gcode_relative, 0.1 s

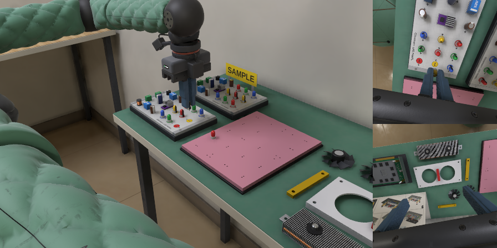R 560 -625 246, 0 0 -100, 0 100 0, 110. L 574 -129 64, 0 1 -100, 100 -10 0, 8. Base. Camera 47 -723 459, 57 65 -50, 73 -68 -5

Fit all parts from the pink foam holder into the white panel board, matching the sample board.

T2 G91 G1 X0.2 Y0.5 Z-3.7 A0.0 B0.0 C0.0 S0.3
